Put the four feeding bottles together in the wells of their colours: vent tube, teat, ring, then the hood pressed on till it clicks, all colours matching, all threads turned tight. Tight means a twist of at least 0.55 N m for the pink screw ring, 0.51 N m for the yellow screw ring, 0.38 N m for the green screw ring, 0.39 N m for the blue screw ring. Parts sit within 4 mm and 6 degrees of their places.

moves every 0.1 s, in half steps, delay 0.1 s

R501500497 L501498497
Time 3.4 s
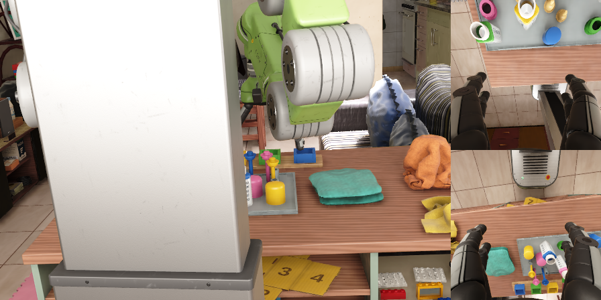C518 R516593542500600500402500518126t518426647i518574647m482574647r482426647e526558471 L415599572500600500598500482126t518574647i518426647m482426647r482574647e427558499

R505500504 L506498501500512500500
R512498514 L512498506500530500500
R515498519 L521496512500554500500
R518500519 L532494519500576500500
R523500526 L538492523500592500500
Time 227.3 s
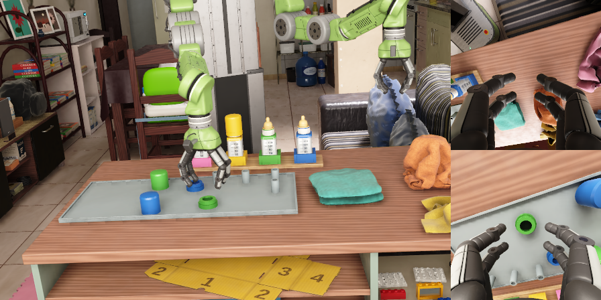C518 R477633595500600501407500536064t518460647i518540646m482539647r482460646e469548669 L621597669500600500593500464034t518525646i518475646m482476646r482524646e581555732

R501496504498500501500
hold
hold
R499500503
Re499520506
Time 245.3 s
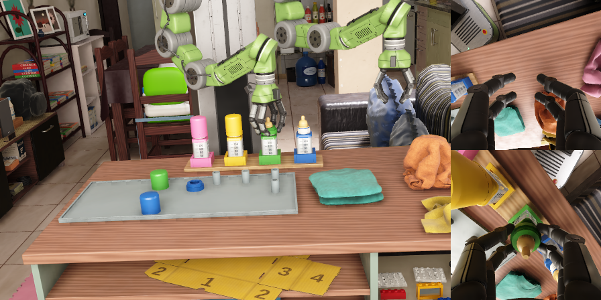C518 R525623674501600500576500565033t519475646i518524645m482524645r482477645e474584727 L622605670500600500593500464034t518525646i518475646m482476646r482524646e581562732

R496516505503540501500e497506502
R496516505503540501500e498508501
R496516505501540502500e497510502
R496516505501542502500e498506504
R496516505503542501500e497506502
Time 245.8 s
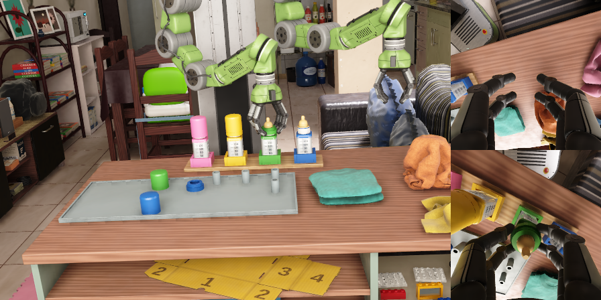C518 R525623674500600499595500532033t519475646i518524645m482524645r482477645e475585727 L622605670500600500593500464034t518525646i518475646m482476646r482524646e581562732

R496516505503542501500e497508502
R496516505501540502500e498508501
R500500500500486500500
hold
R498502501
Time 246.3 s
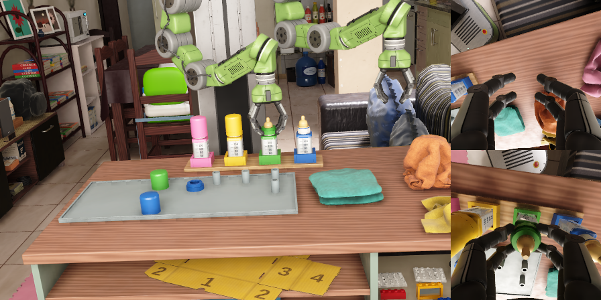C518 R525623674500600500599500512033t519475646i518524645m482524645r482477645e474584727 L622605670500600500593500464034t518525646i518475646m482476646r482524646e581562732

R497502502500500500500
hold
hold
Rt500509497i500486496m500487496r500513496
R498500501500498500500t500499500i500499500m500499500r500501500
Ri500501500m500501500r500499500
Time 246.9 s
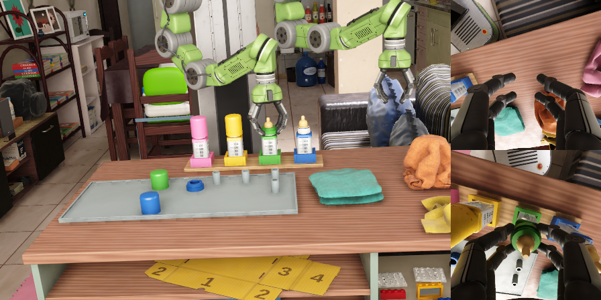C518 R525623674500600500599500517034t519474646i518525645m482525645r482476645e474584727 L622605670500600500593500464034t518525646i518475646m482476646r482524646e581562732

R497500502500498500500t500499500i500501500m500501500r500499500
R497498502500498500500t500499500i500502500m500502500r500499500
R498492501500498500500t500498500i500502500m500502500r500498500
R497472499500496500500t499490500i500510500m500510500r500489500
R497450495500492500500t499488501i500514501m500513501r500485501
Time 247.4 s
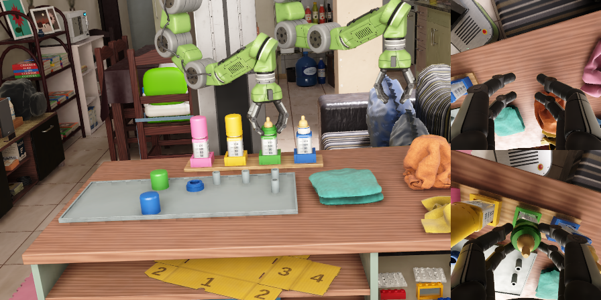C518 R525622674500600500598500519041t519471646i518528646m482528645r482473646e474584727 L622605670500600500593500464034t518525646i518475646m482476646r482524646e581562732

R488434472500476500500i500511501m500511501r500488501
R477426445500456500500r500494501
R461448420500436500500
R447480403500420500500
R435500402500412500500
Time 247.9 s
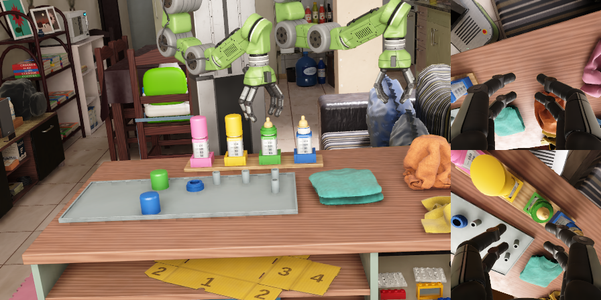C518 R519607660500600500584499555064t519460647i518540647m482540646r482460647e476570721 L622605670500600500593500464034t518525646i518475646m482476646r482524646e581562732

R425506406497412499500
R416508417497412499500
R407506428497412499500
R397506440497412499500
R393512447496412501500
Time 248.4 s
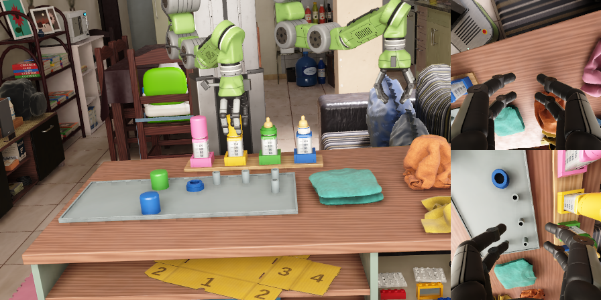C518 R497609637501600501517499599064t519460647i518540647m482540646r482460647e473564709 L622605670500600500593500464034t518525646i518475646m482476646r482524646e581562732

R393530462497414502500
R399548473498422501500
R415574483498436501500
R435592491498452501500
R459598497498470501500
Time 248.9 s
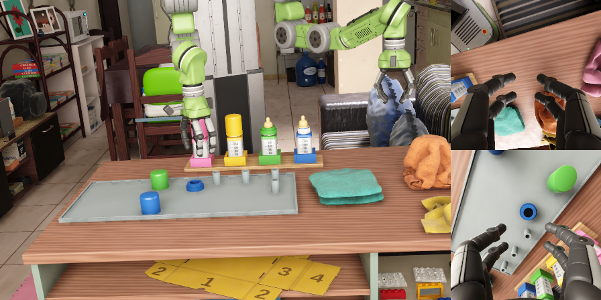C518 R471622629500600501449499586064t519460647i518540647m482540646r482460647e465564705 L622605670500600500593500464034t518525646i518475646m482476646r482524646e581562732

R478592500498482501500
R491568501
R499542503
R501518502497500499500
hold
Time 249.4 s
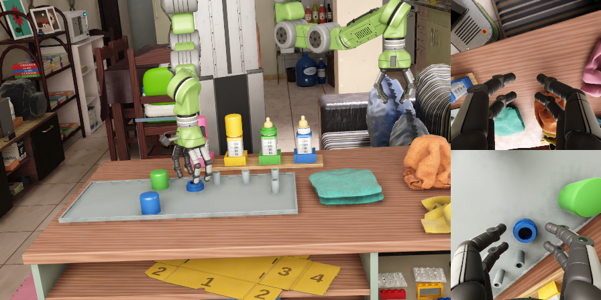C518 R467640628500600501440499580064t519460647i518540647m482540646r482460647e463572705 L622605670500600500593500464034t518525646i518475646m482476646r482524646e581562732

R499500503
hold
hold
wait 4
R501498502
hold
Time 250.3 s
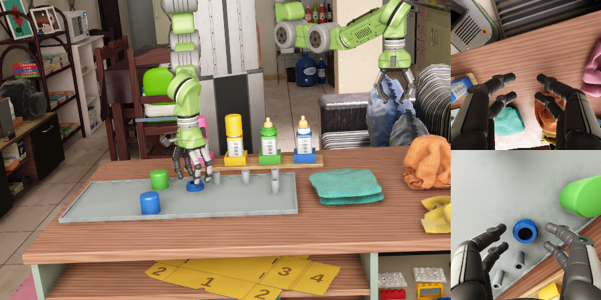C518 R467640628500600500440500580064t519460647i518540647m482540646r482460647e463572706 L622605670500600500593500464034t518525646i518475646m482476646r482524646e581562732

hold
R499498503
hold
R499500503t500503500i500497500m500497500r500503500
R499510503t500505500i500495500m500495500r500505500
R501522502t500505500r500505500
R501524502t500505500i500495500m500495500r500505500
R500520500t500505500i500495500m500495500r500505500
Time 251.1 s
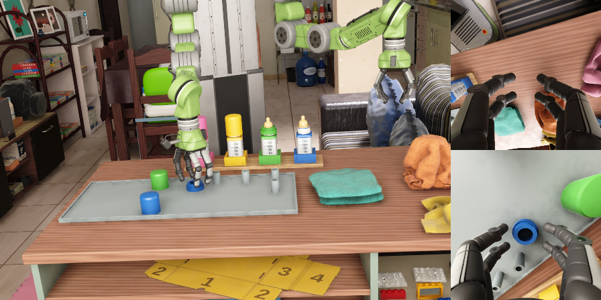C518 R467643629500600500440500580056t519464647i518536647m482536647r482463647e463573705 L622605670500600500593500464034t518525646i518475646m482476646r482524646e581562732

R498512501t500505500i500495500m500495500r500505500
R499508503t500505500i500495500m500495500r500505500
Rt500505500i500495500m500495500r500505500
R499500503t500506500i500495500m500495500r500506500
Rt500506500i500495500m500495500r500506500
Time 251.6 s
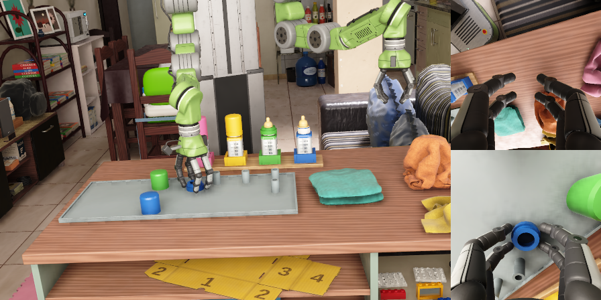C518 R467646629500600500440500580042t519472647i518530647m482530647r482470647e463574705 L622605670500600500593500464034t518525646i518475646m482476646r482524646e581562732

Rt500501500i500495500m500495500r500506500
Ri500499500m500500499r500506500
Rt500505498i500494498m500495498r500505498
Rt500512497i500487497m500487497r500512496
R499496503t500513496i500484495m500484496r500514495
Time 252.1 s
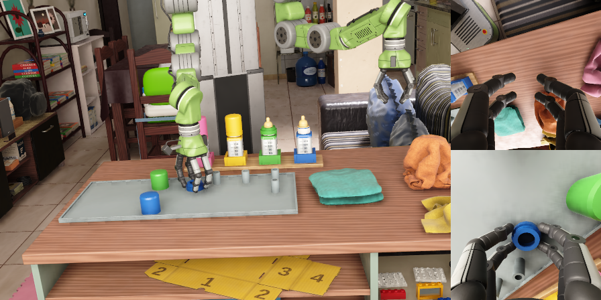C518 R467646629500600500440500580038t519474647i518528647m482528646r482475647e463574705 L622605670500600500593500464034t518525646i518475646m482476646r482524646e581562732

R502478503500498500500t500511497
R510456508498492501500
R535436519498474501500
R563430534500456500500t499511497i500484496m500485496r500514496
R584438544502442499500t499513496i500482495m500483495r500516495
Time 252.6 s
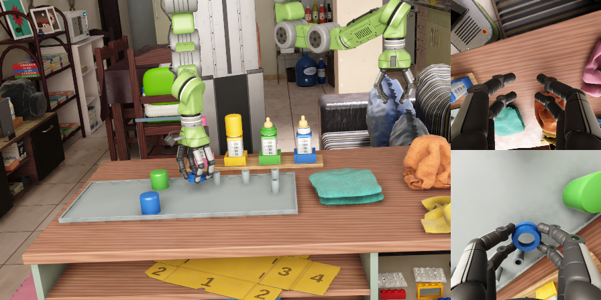C518 R471638630500600499433500574034t519476646i518526646m482526646r482476646e464572708 L622605670500600500593500464034t518525646i518475646m482476646r482524646e581562732

R596452551503434501500t499514496i500480494m500481494r500518494
R600458553501430502500t500515495i500479493m500480493r500519493e524492525
R600460553502430499500
R598460554502430499500
R598458554502430499500
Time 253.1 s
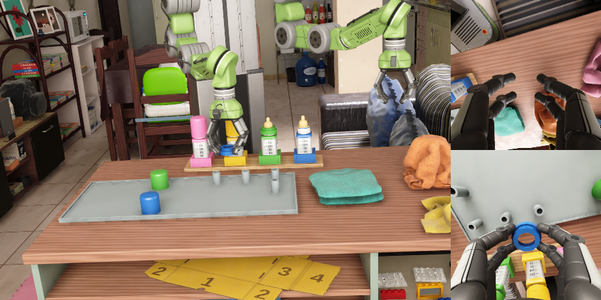C518 R496625643499600499403499523034t519476646i518526646m482525646r482477646e470568716 L622605670500600500593500464034t518525646i518475646m482476646r482524646e581563732

R600458553502430499500
R600458553502430499500
R598458554502430499500
R597458552502430499500
R600460553502430499500
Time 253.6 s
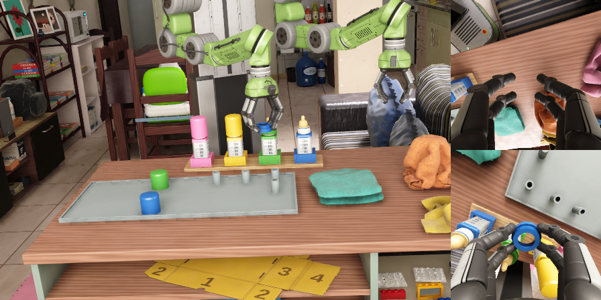C518 R523614657499600499409499459034t519476646i518526646m482525646r482477646e478561719 L622605670500600500593500464034t518525646i518475646m482476646r482524646e581562732

R597464552502432499500
R592474548501436497500
R581486544501442497500
R552502530502462499500
R523512516502480499500
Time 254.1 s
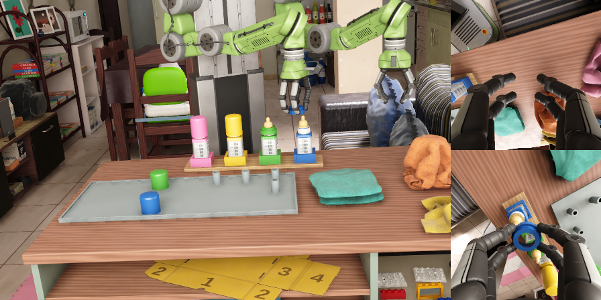C518 R549606669499600499450499414034t519476646i518526646m482525646r482477646e490555718 L622605670500600500593500464034t518525646i518475646m482476646r482524646e581563732

R506510505
hold
Re503536498
Re503536498
hold
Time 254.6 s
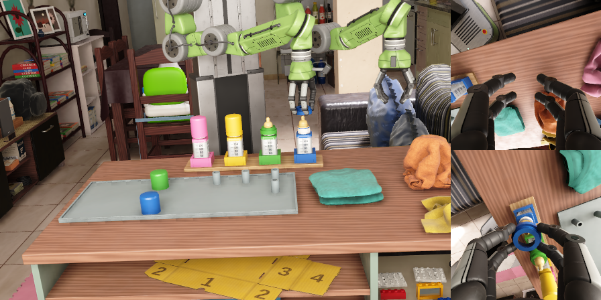C518 R553608671500600500458500409034t519476646i518526646m482525646r482477646e492556718 L622605670500600500593500464034t518525646i518475646m482476646r482524646e581562732

hold
hold
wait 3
R497500502
R496500501
hold
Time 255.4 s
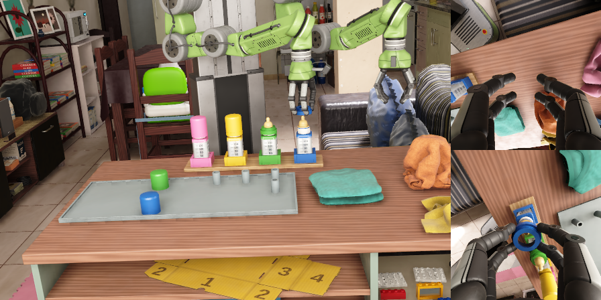C518 R552608671500600500457500410034t519476646i518526646m482525646r482477646e492557718 L622605670500600500593500464034t518525646i518475646m482476646r482524646e581562732

hold
hold
R497524502499500498500
R497548502t499514495i501479493m501481494r501519494
R496554505
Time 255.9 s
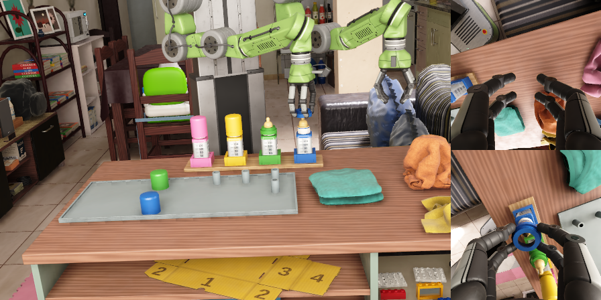C518 R552612671500600500457500410034t519476646i518526646m482525646r482477646e491558718 L622605670500600500593500464034t518525646i518475646m482476646r482524646e581562732

R497542502501500497500
R497532502
R498522501500504500500
R498512501500522500500
R498504501500548500500i501480493m501481494r501519493
